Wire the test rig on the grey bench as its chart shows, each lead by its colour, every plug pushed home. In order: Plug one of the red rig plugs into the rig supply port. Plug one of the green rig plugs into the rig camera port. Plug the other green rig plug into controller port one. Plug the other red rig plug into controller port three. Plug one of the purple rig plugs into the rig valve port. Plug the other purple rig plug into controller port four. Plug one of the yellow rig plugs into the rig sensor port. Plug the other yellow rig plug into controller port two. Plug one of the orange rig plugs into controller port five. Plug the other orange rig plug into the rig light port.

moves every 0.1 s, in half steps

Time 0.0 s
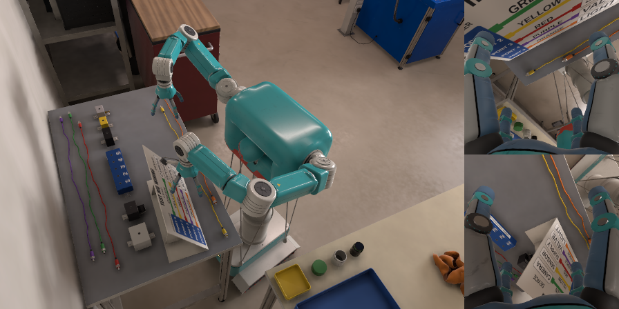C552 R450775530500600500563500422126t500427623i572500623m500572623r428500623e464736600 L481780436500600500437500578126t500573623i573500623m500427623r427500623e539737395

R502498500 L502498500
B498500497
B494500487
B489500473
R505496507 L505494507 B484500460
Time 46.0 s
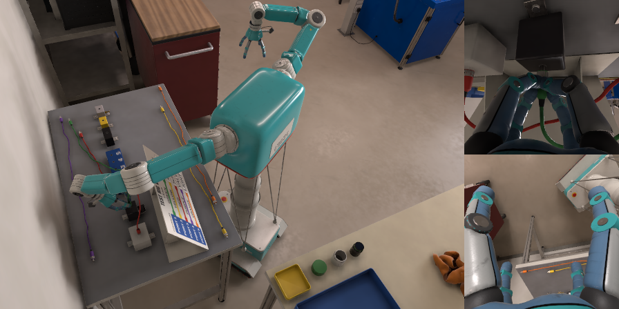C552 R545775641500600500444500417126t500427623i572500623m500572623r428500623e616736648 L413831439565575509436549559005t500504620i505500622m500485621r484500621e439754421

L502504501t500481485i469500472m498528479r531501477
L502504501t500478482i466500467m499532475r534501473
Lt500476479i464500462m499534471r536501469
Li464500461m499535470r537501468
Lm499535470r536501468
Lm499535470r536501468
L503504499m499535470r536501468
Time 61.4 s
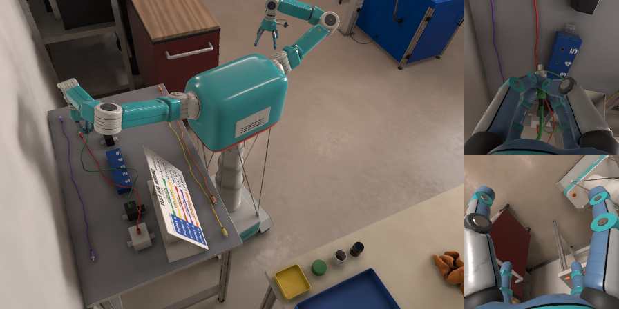C552 R565775664500600500419500442126t500427623i572500623m500572623r428500623e634736646 L363799510511598485515513598004t500502621i506500623m500485622r485500622e408735470

L569490422476498482500t500474477i462500459m500538466r536499468
L570490420476498482500t500474476i461500458
L570490420478498482500t500476479i463500462m501536469r535499471
L570492420478498482500t500478482i466500468m501533474r532499476
L568502420476496480500t500481486i469500474m501530479r528499481
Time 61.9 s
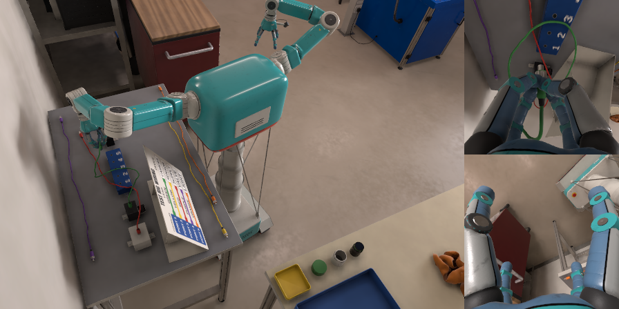C552 R565775664500600500419500442126t500427623i572500623m500572623r428500623e634736646 L382797489527590465516531594004t500502621i506500623m500485622r485500622e419730462

L565516424474496480500m501530479r528499481e527490486
L556542435476498480500i469500473m501530478r528499480e508498497
L547568450478498482500m501530478r528499480e483504510
L529590469481498484500m501530478r528499480e458516522
L513598485487498489500t500479482i466500468m501533474r531499476
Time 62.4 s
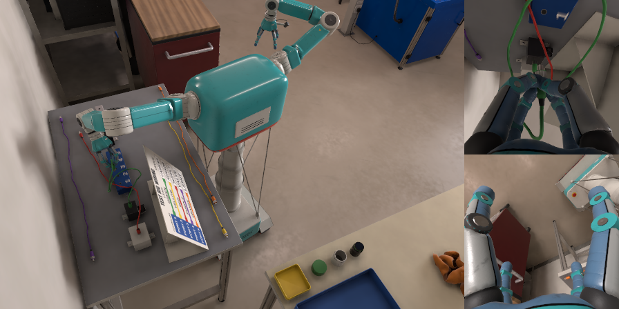C552 R565775664500600500419500442126t500427623i572500623m500572623r428500623e634736646 L395814475542575450521546586004t500502621i506500623m500485622r485500622e418730463

L505584494491498493500t500476479i463500463m501536469r534499472
L502560498494500495500t500474476i461500458m501538465r537499467
L502530500m501539465r537499468
Lt500478482i465500467m501534473r531499475
Lt500482486i469500474m501530479r527498481
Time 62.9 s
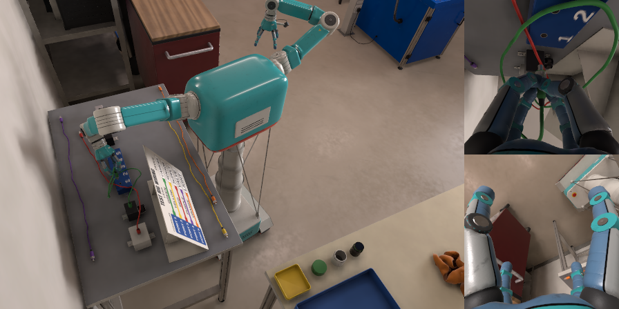C552 R565775664500600500419500442126t500427623i572500623m500572623r428500623e634736646 L395825474545572447522549585004t500502621i506500623m500485622r486500622e409735469

Li469500473m501530478r527498481
Lm501530478r527498481
Lm502530478r527498481
Lm502530478r527498481
L500498500m502530478r527498481
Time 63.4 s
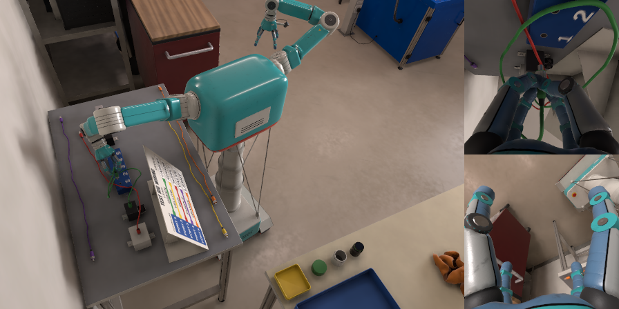C552 R565775664500600500419500442126t500427623i572500623m500572623r428500623e634736646 L395825474544572447522549585004t500502621i506500623m500485622r486500622e409735468

Lm502530478r527498481
Lm502530478r527498481
Lm502530478r527498481
L500498500m502530478r527498481
L500506502502500500500m502530478r527498481
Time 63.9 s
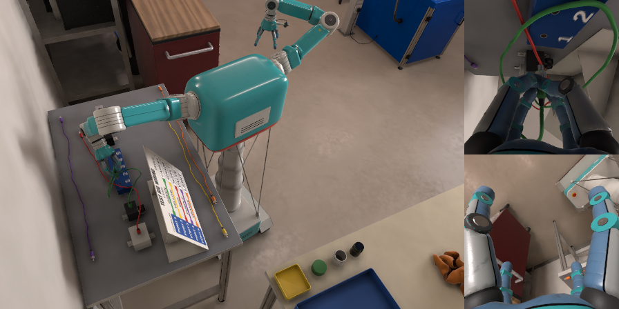C552 R565775664500600500419500442126t500427623i572500623m500572623r428500623e634736646 L395825474544572447522548585004t500502621i506500623m500485622r486500622e409735469

L501522506506500499500m502530478r527498481
L503532506508500497500m502530478r527498481
L502534502506500499500m502530478r527497481
L502526500504500500500m502530478r527497481
L502516500m502530478r527497481
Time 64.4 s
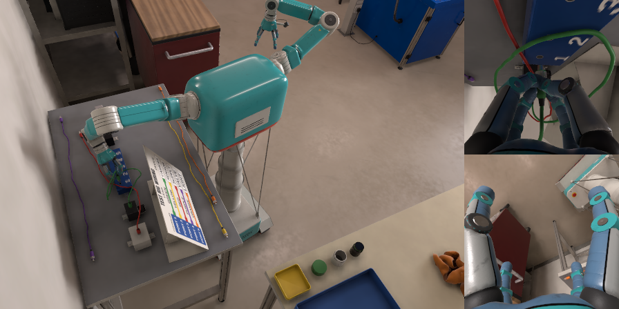C552 R565775664500600500419500442126t500427623i572500623m500572623r428500623e634736646 L395833476545574451522544587004t500502621i506500623m500485622r486500622e406738471

L500506498m502530478r527497481
Lm502530478r527497481
Lm502530478r527497481
Lm503530478r527497481
Lm503530478r527497481
L502500500m503530478r527497481
L502504500m503530478r527497481
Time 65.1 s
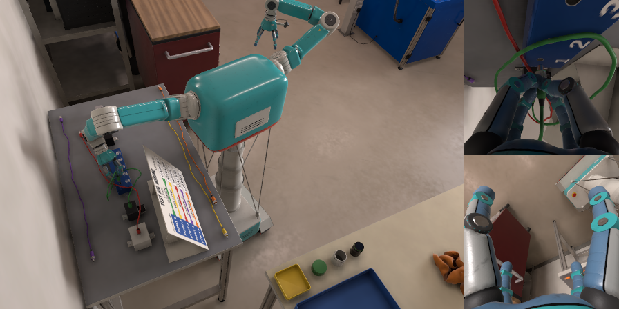C552 R565775664500600500419500442126t500427623i572500623m500572623r428500623e634736646 L395834475545575451522544587004t500502621i506500623m500485622r486500622e406738471

L502508500502500500500m503530478r527497481
L500508500m503531478r527497481
L500506500m503531478r527497481
L500504500m503531478r527497481
L500504500m503531477r527497481
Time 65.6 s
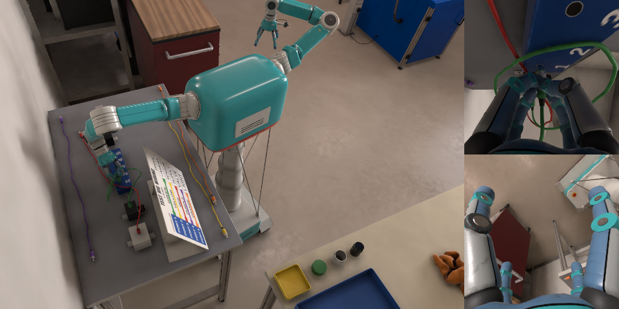C552 R565775664500600500419500442126t500427623i572500623m500572623r428500623e634736646 L395836475545575451522543587004t500502621i506500623m500485622r486500622e405739472

L502504500m503531477r527496481
Lt500480484i467500470m503532475r529497479
Lt500478482i464500466m503535471r532497475
Lt500476478i462500460m503538466r535497470
Lt500475477i461500458m503539464r536497469
Lm503539464r536497468
L500504500m503539464r536497468
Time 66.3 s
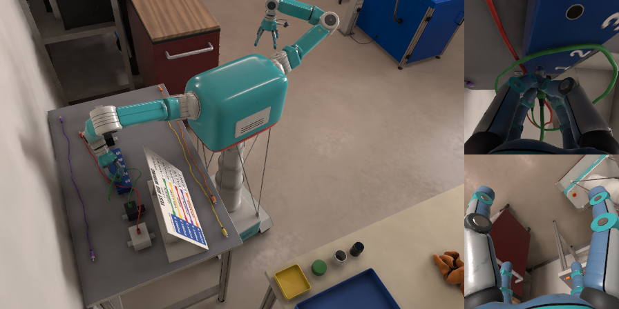C552 R565775664500600500419500442126t500427623i572500623m500572623r428500623e634736646 L395836475545575451522543587003t500501621i506500623m500485622r486500622e405739472

L500508500m503539464r536497468
L500510500502500500500m503539464r536497469
L502514498504500498500m503539464r536497469
L502516498m503539464r536497469
L502518498m503539464r536497469
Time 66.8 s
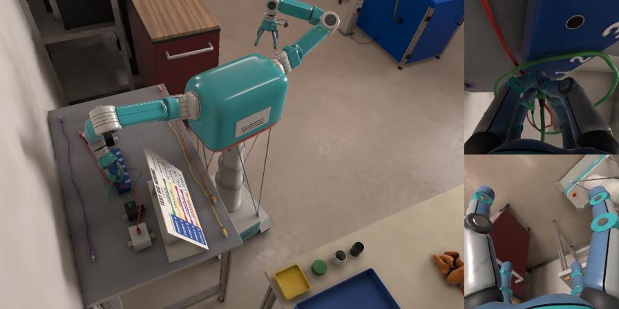C552 R565775664500600500419500442126t500427623i572500623m500572623r428500623e634736646 L395838476546575452523542588003t500501620i506500623m500484622r486500622e403740473

L502514498m503539464r536496469
Lm500539466r537500467
L500510498
L500504498
L500502498
hold
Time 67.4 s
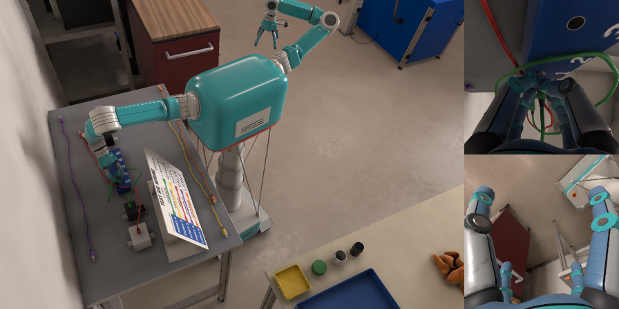C552 R565775664500600500419500442126t500427623i572500623m500572623r428500623e634736646 L395838475546575452523542588003t500501620i506500623m500484622r486500622e403741473

hold
L502500500t500480484i467500471m500532476r530500477
L502498500t500493495i487500492m500513494r512500494
Lt500501500i501500500m500499500r499500500
Lt500502500i502500500m500498500r498500500
Lt500503500i502500500m500498500r497500500
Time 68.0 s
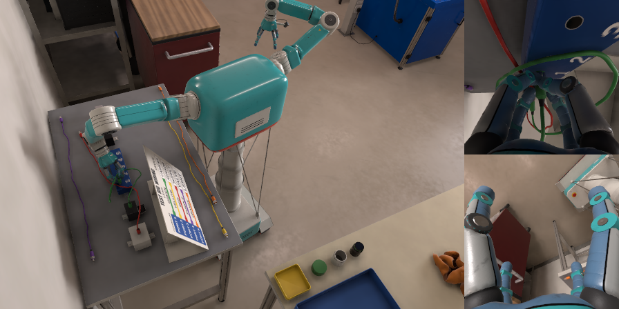C552 R565775664500600500419500442126t500427623i572500623m500572623r428500623e634736646 L396838476545575453523542588010t500504621i510500624m500481623r483500623e404740472

L500496502t500503500i502500499m500498500r497500500
L491478511498500500500t500516501i513500499m500488500r487500500
L480456520498500502500t500519501i515500499m500484499r484500500
L476426522500500504500t500516502m500488500r490500501
L478402516501500506500m500497500r498500500
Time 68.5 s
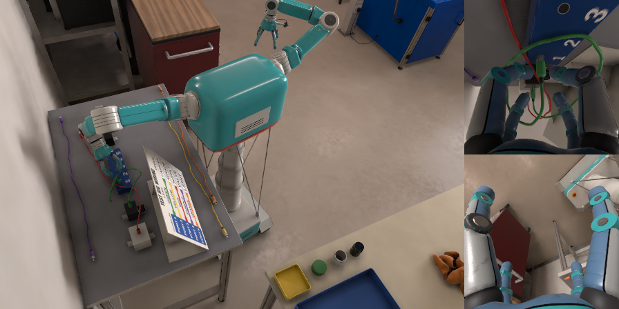C552 R565775664500600500419500442126t500427623i572500623m500572623r428500623e634736646 L391827480544576452522543588043t500523623i523500623m500467623r469500623e406738471

L480392496507500511500t500504500m500504500r504500500e558464457
L480392478513500515500t500502500m500507500
L471398461518500518500
L464408453518500518500
L466430455513498515500
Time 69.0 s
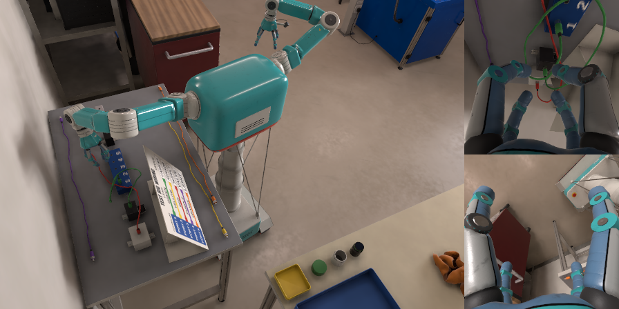C552 R565775664500600500419500442126t500427623i572500623m500572623r428500623e634736646 L384801472532588464516533593039t500526623i525500623m500474623r474500623e424729460

L473454463509498513500
L484476480
hold
hold
hold
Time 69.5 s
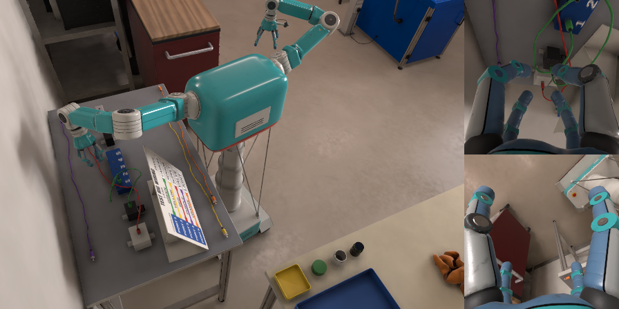C552 R565775664500600500419500442126t500427623i572500623m500572623r428500623e634736646 L381797469529590466514531594038t500526623i525500623m500474623r474500623e428727458

L500498498
hold
L498498502
L485498513501502506500
L463498535507504515500
L436496562512508523500e468500521
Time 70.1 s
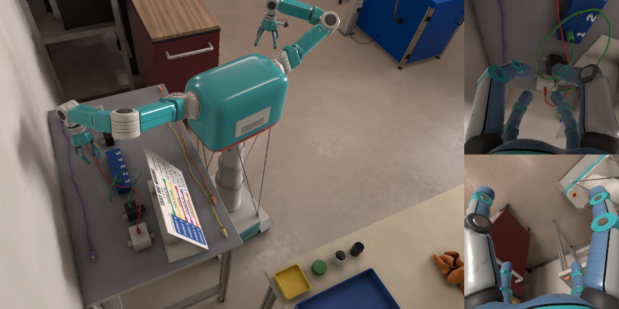C552 R565775664500600500419500442126t500427623i572500623m500572623r428500623e634736646 L375797474521592469514529595038t500526623i525500623m500474623r474500623e426728459

L415496591518510528500e455498532
L405498618523512532500e448500539
L403498642533512535500e444506543
L409500660539510534500e444514543
L418498667545510530500e444522541
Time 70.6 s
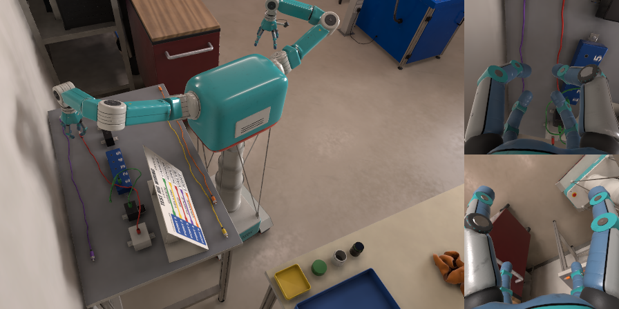C552 R565775664500600500419500442126t500427623i572500623m500572623r428500623e634736646 L350797510491599494518508598038t500526623i525500623m500474623r474500623e412729469

L433496665548508526500e450528538
L448492650548504521500e457530532
L462490625545500514500
L473486598537500509500
L484488565526500506500
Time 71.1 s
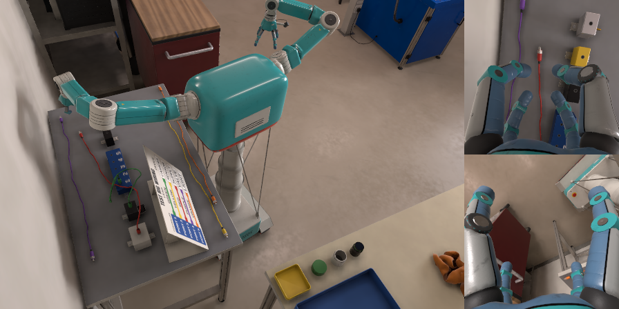C552 R565775664500600500419500442126t500427623i572500623m500572623r428500623e634736646 L337795545477592531521473594038t500526623i525500623m500474623r474500623e401737478

L493492533514500503500
L497496510506500503500
hold
hold
hold
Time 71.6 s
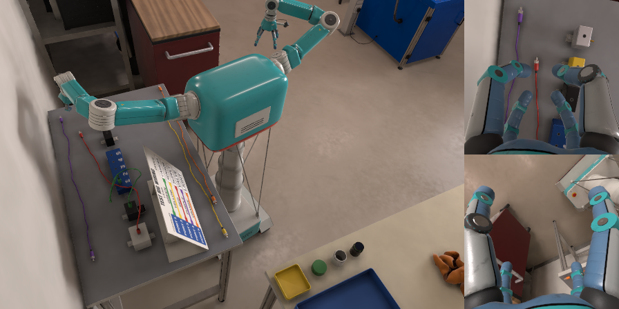C552 R565775664500600500419500442126t500427623i572500623m500572623r428500623e634736646 L337795547476591535522470593038t500526623i525500623m500474623r474500623e400738478

hold
L498516496504498502500
L495538493508498505500
L491560493513500507500
L491574491515500509500
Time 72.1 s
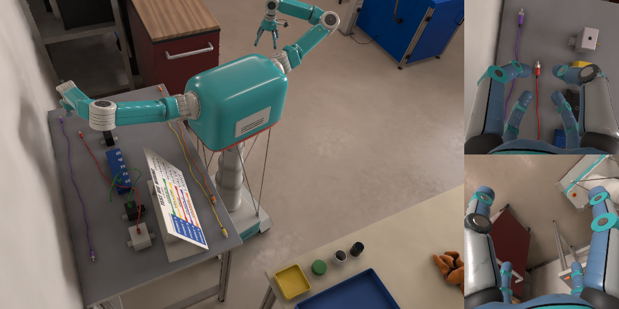C552 R565775664500600500419500442126t500427623i572500623m500572623r428500623e634736646 L335804547472587541522465591038t500526623i525500623m500474623r474500623e401738478

L493582489515500511500
L495582493517500512500
L496582496517500512500
L497580494517500512500
L498566496513500509500
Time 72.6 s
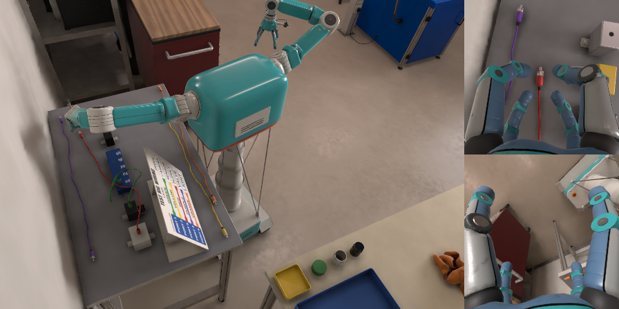C552 R565775664500600500419500442126t500427623i572500623m500572623r428500623e634736646 L333827545463577553527454585038t500526623i525500623m500474623r474500623e398744478

L498546496509498507500
L500522498
hold
hold
hold
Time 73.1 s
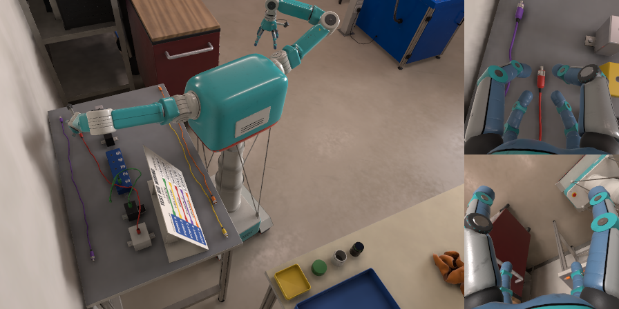C552 R565775664500600500419500442126t500427623i572500623m500572623r428500623e634736646 L333831545461574555527452584038t500526623i525500623m500474623r474500623e397748478

hold
L495518506500502500500
L489540511500504500500
L487560515
L487564513500502500500
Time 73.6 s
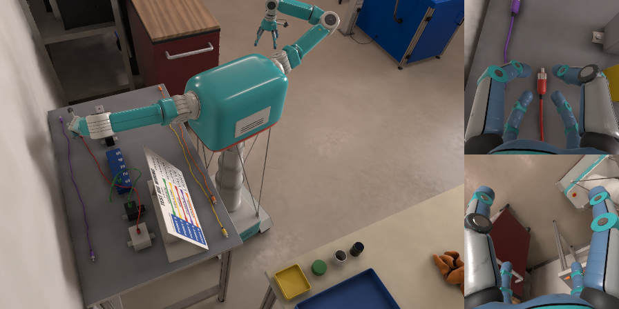C552 R565775664500600500419500442126t500427623i572500623m500572623r428500623e634736646 L331841548463574556529452583038t500526623i525500623m500474623r474500623e395755480

L493552507
L498532502
L500514498500500502500
hold
hold
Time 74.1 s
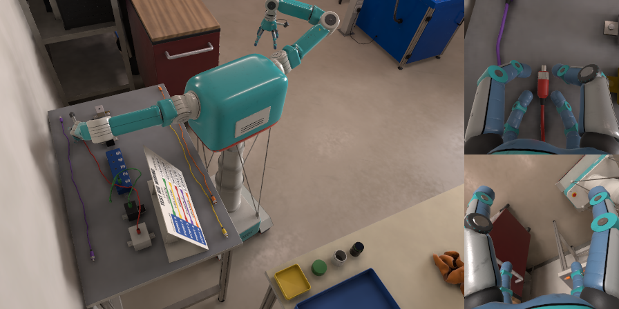C552 R565775664500600500419500442126t500427623i572500623m500572623r428500623e634736646 L330847548463574556530453583038t500526623i525500623m500474623r474500623e393763482

hold
L500504502500502500500t500495500i495500500m500504500r504500500
L500512502
L500512502t500495500i495500500m500504500r504500500
L500506500t500495500i495500500m500504500r504500500
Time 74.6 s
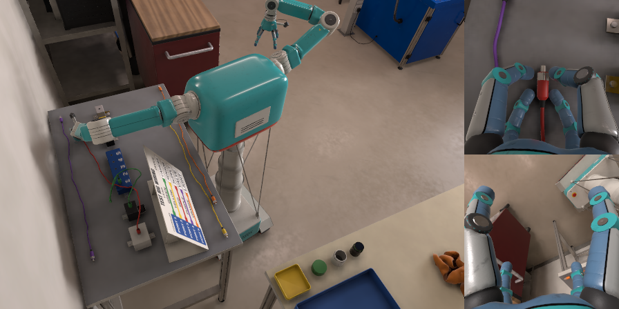C552 R565775664500600500419500442126t500427623i572500623m500572623r428500623e634736646 L330849549463574556531453583029t500521623i521500623m500478623r478500623e393765482

Lt500495500i495500500m500504500r504500500
Lt500495500i495500500m500504500r504500500
Lt500495500i495500500m500504500r504500500
L500500500t500495500i495500500m500504500r499500500
Lt500495500i495500500m500499500
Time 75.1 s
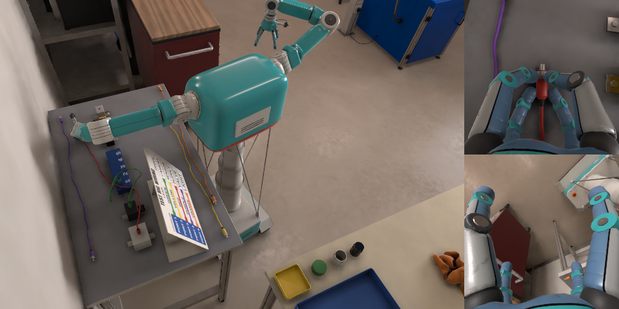C552 R565775664500600500419500442126t500427623i572500623m500572623r428500623e634736646 L330850549463574556531453583017t500513623i514500623m500482623r481500623e393765482

Lt500495500i495500500
Lt500495500i494500500
Lt500495500i494500500
Lt500495500i494500500
Lt500499499i495500499
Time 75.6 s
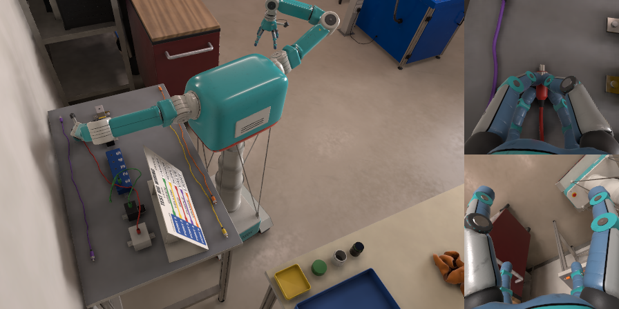C552 R565775664500600500419500442126t500427623i572500623m500572623r428500623e634736646 L330850549463574556531453583013t500507624i508500625m500481623r480500622e393765482

Lt500494496i490500494m500509497r508500497
hold
Lt500493497i490500494
Lt500493496i489500494m500509496r508500497
L500492498t500492496i488500493m500510496r509500497
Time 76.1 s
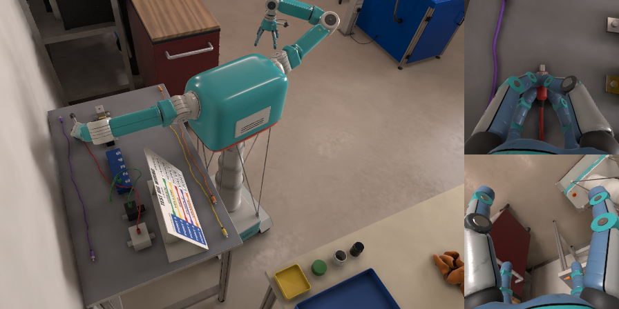C552 R565775664500600500419500442126t500427623i572500623m500572623r428500623e634736646 L330850549463574556531453583010t500506623i507500623m500484622r482500622e393765482

L500484498t500491495i487500492m500511495r510500496
L500472500t500490495i486500492m500512494r511500495
L500466500t500490494i485500491m500513493r513500494
L500468500t500489494i484500490m500514493
L500476500t500489493i483500489m500515492r515500493
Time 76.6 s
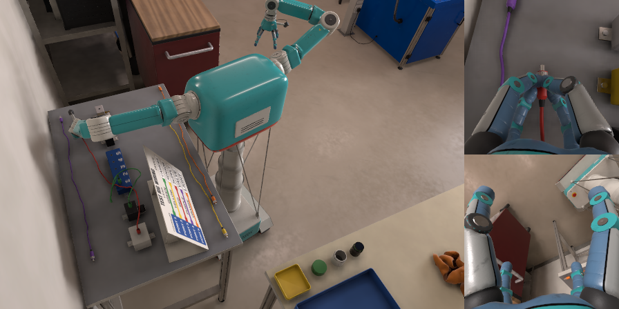C552 R565775664500600500419500442126t500427623i572500623m500572623r428500623e634736646 L330843549463574556531453583008t500505623i506500623m500484622r483500622e393760482

L502486500t500488493i482500488m500516492r516500492
Lt500487492i481500487m500517491r517500491
Lt500486491i480500485m500519489r518500490
L500498500i478500485r519500490
L502496498498500498500t500485490i478500484m500520488r520500489
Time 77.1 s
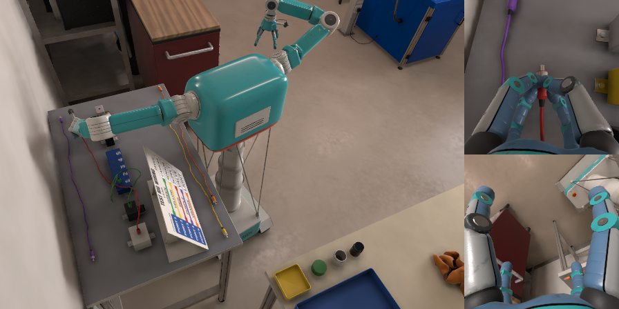C552 R565775664500600500419500442126t500427623i572500623m500572623r428500623e634736646 L330842549463574556530453583007t500505623i505500623m500485622r484500622e394759481

L509482493492502495500t500484489i477500483m500521487r521500488
L517464486487504491500t500483488i476500481m500522486r522500486
L528446476479504486500i475500481m500523486r523500486
L535434467471504483500t500482488i474500480m500524485r524500485
L538428463468504481500t500482487i473500478m500525484r525500484
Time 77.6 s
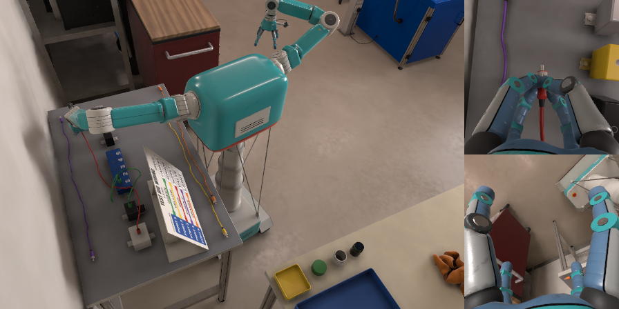C552 R565775664500600500419500442126t500427623i572500623m500572623r428500623e634736646 L337831542474587542528465589006t500505622i505500622m500485622r484500622e396748480

L538428463468502481500t500481486i472500477m500526483r526500483
L538428463470502481500t500480485i471500476m500527482r527500482
L538430461470504481500i470500475m500528481r528500481
L540434461468506481500t500479484i470500473m500529480r529500480
L542438462468504481500t500478483i469500472m500529479r529500479
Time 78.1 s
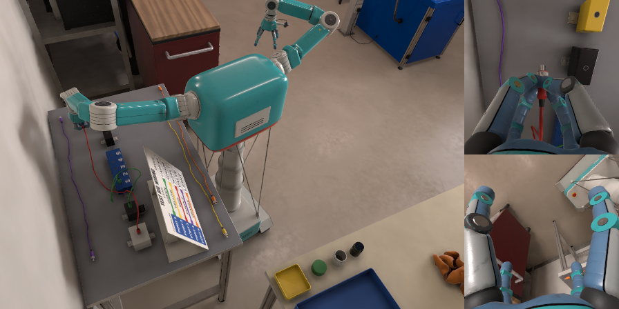C552 R565775664500600500419500442126t500427623i572500623m500572623r428500623e634736646 L348813532491598515527488596005t500504622i505500622m500486622r484500622e402738477

L544444458468504481500i468500471m500530478r530500478
L548452456468504481500t500477482i467500470m500531477r531500477
L551458452468504481500t500477481i467500468m500532475r532500476
L553462451468504481500t500476480i466500467m500533474r533500475
L555470447467504483500i465500466m500533473r533500474
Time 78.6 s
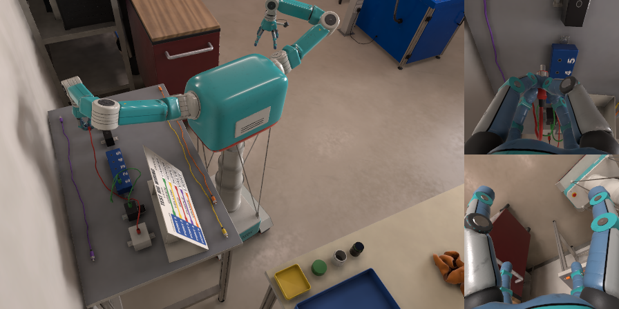C552 R565775664500600500419500442126t500427623i572500623m500572623r428500623e634736646 L361802519508599486530511595005t500504622i505500622m500486622r485500621e405734475

L557476443467502483500t500475478i465500464m500534471r534500472
L561480443467504483500t500477481i466500467m500532474r532500475
L561486443467504483500t500479484i469500472m500529479r529500479
L559498443467504483500t500477481i466500467m500532474r532500475
L557514445467502483500t500478482i467500469m500532476r531500477
